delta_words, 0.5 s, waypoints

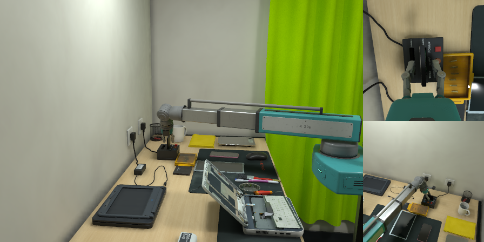R -70 510 1767, 6 88 47, 99 0 -12, 34. Camera 602, 0 22 97, 100 0 0

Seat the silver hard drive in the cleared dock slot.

R right 1 up 58
